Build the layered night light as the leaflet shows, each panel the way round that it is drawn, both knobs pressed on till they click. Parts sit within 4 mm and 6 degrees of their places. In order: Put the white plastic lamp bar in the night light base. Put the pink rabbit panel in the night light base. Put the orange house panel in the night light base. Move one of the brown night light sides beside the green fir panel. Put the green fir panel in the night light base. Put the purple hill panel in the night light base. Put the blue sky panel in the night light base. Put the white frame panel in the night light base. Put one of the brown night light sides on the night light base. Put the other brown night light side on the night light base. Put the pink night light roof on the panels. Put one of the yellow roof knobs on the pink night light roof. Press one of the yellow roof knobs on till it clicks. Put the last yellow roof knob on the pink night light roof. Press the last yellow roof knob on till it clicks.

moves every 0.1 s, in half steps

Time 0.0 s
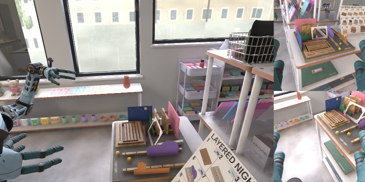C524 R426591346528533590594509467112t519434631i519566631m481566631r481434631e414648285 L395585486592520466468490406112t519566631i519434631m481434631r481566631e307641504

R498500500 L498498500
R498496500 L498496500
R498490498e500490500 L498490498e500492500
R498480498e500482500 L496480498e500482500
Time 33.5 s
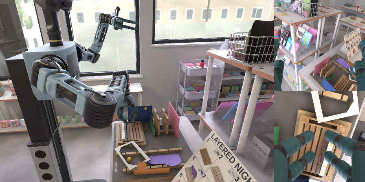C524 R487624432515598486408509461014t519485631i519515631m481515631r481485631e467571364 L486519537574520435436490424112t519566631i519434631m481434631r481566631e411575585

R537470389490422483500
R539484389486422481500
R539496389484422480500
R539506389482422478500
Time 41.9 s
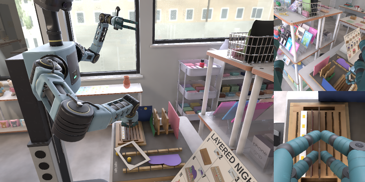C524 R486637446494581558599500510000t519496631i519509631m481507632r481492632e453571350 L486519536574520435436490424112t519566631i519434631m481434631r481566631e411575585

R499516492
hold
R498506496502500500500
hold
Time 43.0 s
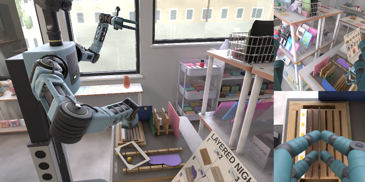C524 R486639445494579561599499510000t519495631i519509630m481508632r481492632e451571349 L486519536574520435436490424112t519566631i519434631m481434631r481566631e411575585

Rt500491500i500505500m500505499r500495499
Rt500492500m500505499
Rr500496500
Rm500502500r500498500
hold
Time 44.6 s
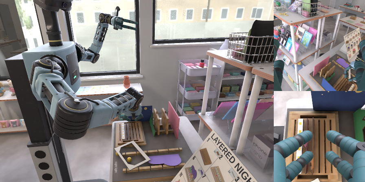C524 R492626447495579561599499510020t519482631i519518631m481518631r481482631e453568349 L486519536574520435436490424112t519566631i519434631m481434631r481566631e411575585

R598430542496500500500e569482559
R612444547496500500500
R618458550496500500500
R612476547496500498500
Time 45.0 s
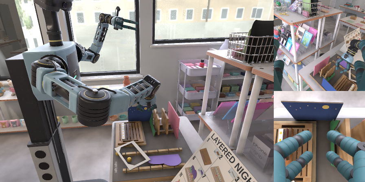C524 R511617455494580559599500511021t519481631i519519631m481519631r481481631e465566360 L486519536574520435436490424112t519566631i519434631m481434631r481566631e411574585

R598492542
R572510529
R546520519498502498500
R523518508
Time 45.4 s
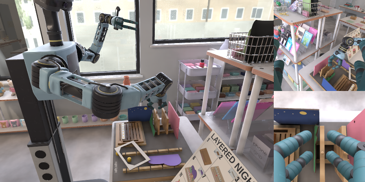C524 R522618460494581558599500511021t519481631i519519631m481519631r481481631e472567372 L486519537574520435436490424112t519566631i519434631m481434631r481566631e411575585

R508512501
hold
hold
hold
hold
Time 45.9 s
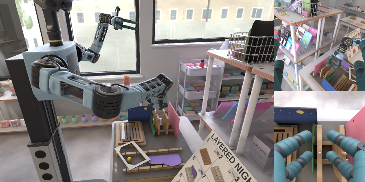C524 R523619460495582558599499510021t519481631i519519631m481519631r481481631e473568373 L486519536574520435436490424112t519566631i519434631m481434631r481566631e411575585

hold
hold
hold
R498498496
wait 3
R498512500
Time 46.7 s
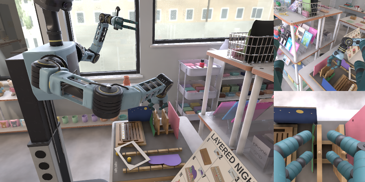C524 R524619460495582558599499510021t519481631i519519631m481519631r481481631e473568373 L486519536574520435436490424112t519566631i519434631m481434631r481566631e411575585

R496524500
R496534500
R498538498
R498538498498500498500
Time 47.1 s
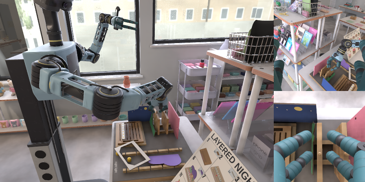C524 R524624460495581558599499510021t519481631i519519631m481519631r481481631e473570374 L486519537574520435436490424112t519566631i519434631m481434631r481566631e411575585

R498536500
R498524500
hold
R496504498
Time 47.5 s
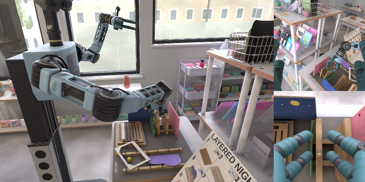C524 R524629460495582557599499510021t519481631i519519631m481519631r481481631e473572375 L486519536574520435436490424112t519566631i519434631m481434631r481566631e411575585

Rt500504500i500496500m500496500r500505500
hold
Rt500504500m500496500r500505500
Rt500504500i500496500m500495500r500505500
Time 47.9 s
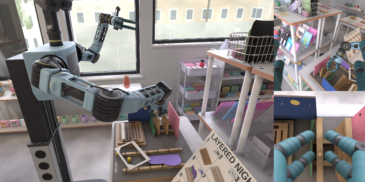C524 R523629460495582557599499510015t519485631i519516631m481516631r481485631e472572375 L486519536574520435436490424112t519566631i519434631m481434631r481566631e411575585

Rt500504500i500496500r500505500
Rt500504500i500496500m500496500r500505500
Rt500504500i500496500m500500501r500501500
Rt500504501i500496501m500501500
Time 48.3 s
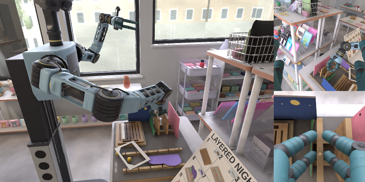C524 R523629460495582557599499510006t519489631i519512631m481513631r481489632e472572375 L486519536574520435436490424112t519566631i519434631m481434631r481566631e411575585

Rt500504500i500496500m500500499r500500499
Rt500505500i500496500
Rt500501499i500499499m500498499r500502499
Rt500504498i500494497m500492497r500508497
Rt500508495i500486493m500485494r500515494
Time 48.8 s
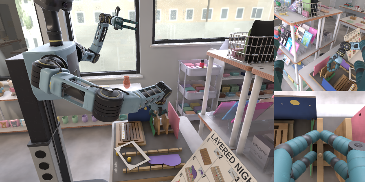C524 R523629460495582557599499510000t519494631i519507630m481512631r481490631e472572375 L486519537574520435436490424112t519566631i519434631m481434631r481566631e411575585

Rt500513493i500480489m500478489r500522489
Rt500507496i500488494m500486494r500513494
Rt500501500i500498499m500496499r500504499
Rt500501500
R498498496t500501500i500498499
R499496490t500501499i500498499r500505498
R500496482m500495498
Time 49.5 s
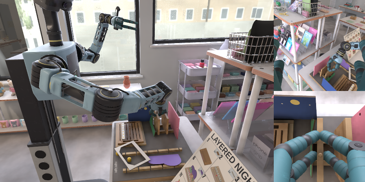C524 R524629460495582557599499510000t519494630i519507630m481512631r481490631e472572374 L486519537574520435436490424112t519566631i519434631m481434631r481566631e411575585

R501496470
R502498462
R502498454
R503500452
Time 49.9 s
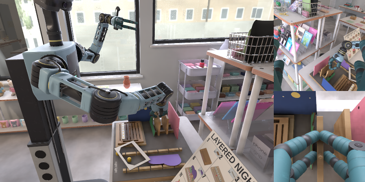C524 R524628455495582557599499510000t519494630i519507630m481512631r481490631e471571371 L486519537574520435436490424112t519566631i519434631m481434631r481566631e411575585

R503502450t500507497i500490496m500487495r500512495
R502504456t500512494i500483491m500479490r500520490
R503508464t500514493i500480489m500478488r500522488
R501510474i500481490m500478489
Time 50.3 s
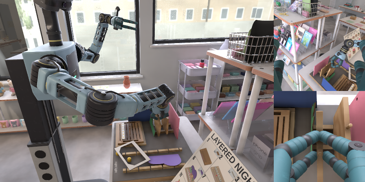C524 R524627448496581558599498510000t519495629i519506629m481511631r481490631e469571367 L486519537574520435436490424112t519566631i519434631m481434631r481566631e411575585

hold
R499512490
Rt499512494
R499512494496500502500
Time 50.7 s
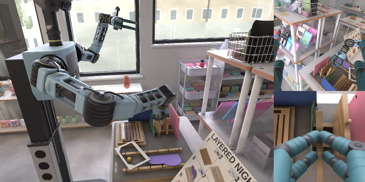C524 R525627447496581559599498510000t519495629i519506629m481511631r481490631e468571367 L486519537574520435436490424112t519566631i519434631m481434631r481566631e411575585

hold
Rm500479489
Rt499507497i500488494m500485492r500515492
Rt499496500i500501499m500497497r500503497
Rt499489502i500510502m500505500r500494500
Rt500488502i500511502m500506500r500493500
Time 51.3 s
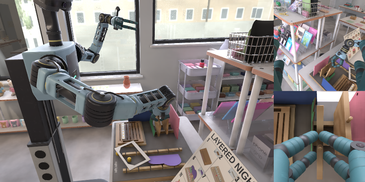C524 R525629446495581558599499510005t518489630i519509629m481513630r481488630e468571367 L486519536574520435436490424112t519566631i519434631m481434631r481566631e411575585

Ri500512503m500506501r500492501
Ri500506502m500503501r500496501
Rt500499500r500499500
hold
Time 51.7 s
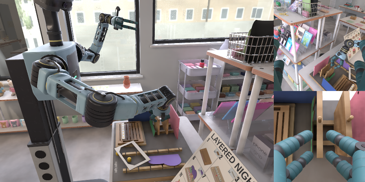C524 R525629446495582557599499510019t519483631i519518632m481518631r481482631e468571367 L486519536574520435436490424112t519566631i519434631m481434631r481566631e411575585

Ri500499500
hold
hold
R498488502 L501504486504500504500
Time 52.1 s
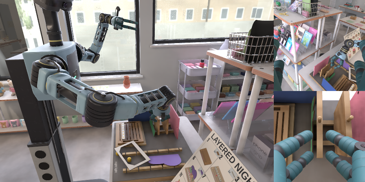C524 R525629446495582557599499510018t519483631i519517632m481518631r481483631e468571367 L486519536574520435436490424112t519566631i519434631m481434631r481566631e411575585

R497476508 L506508476505498509500
R496464520496500500500 L512520461509496515500
R495460532494500499500t500498500i500501499m500501499r500499500e518476520 L517530449512494519500
R494464546492500499500e521476528 L522544440516494524500
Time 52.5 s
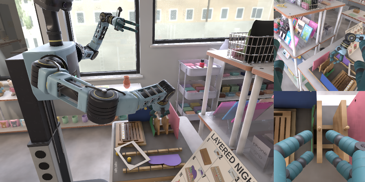C524 R525624450495583555599499510019t519482631i519517631m481518631r481483631e470569368 L489522530573530438439488422112t519566631i519434631m481434631r481566631e409568587

R493468554492500499500t500499500m500501500e525480537 L526556434518494526500
R493476556492500499500i500501500r500499500e524482541 L529568430517492530500e408300493
R493488550492500499500 L533582425521488534500e425266463
R492496537 L537598411523486536500e474270433
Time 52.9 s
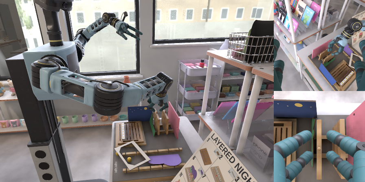C524 R524620459495586551599500510020t519481631i519518631m481519631r481482631e474566374 L494534519569549447445487417112t519566631i519434631m481434631r481566631e396540587

R496502520 L540612401525488537500e531298413
R499502506 L540622399523490534500e568332402
L537628407521490532500e590366398
L532632417519492530500e607408408
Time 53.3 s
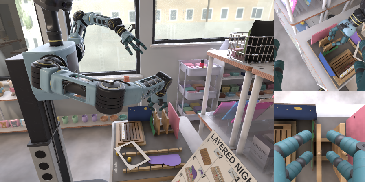C524 R524621460495586551599500510021t519481631i519518631m481519631r481481631e475566376 L501554504561568459454489412112t519566631i519434631m481434631r481566631e403509572

L523636428518492526500e620450425
R496498502 L518638439514494521500e622484441
L513636453510496517500e614506459
L507626467507498511500e601522472
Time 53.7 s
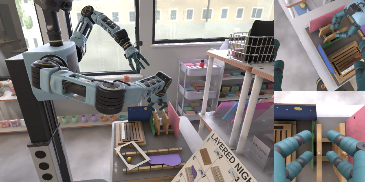C524 R524621461495586551599499510021t519481631i519518631m481519631r481481631e475566376 L504575496554578468459491409112t519566631i519434631m481434631r481566631e422503561

L502602478503498506500e578528487
L497572488e555528497
L497540494
hold
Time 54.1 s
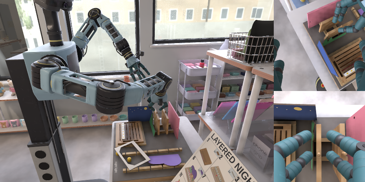C524 R524621461495586551599499510021t519481631i519518631m481519631r481481631e475566376 L505589493552580470460491409112t519566631i519434631m481434631r481566631e432506559

hold
hold
hold
R498510500498500500500
R498522500
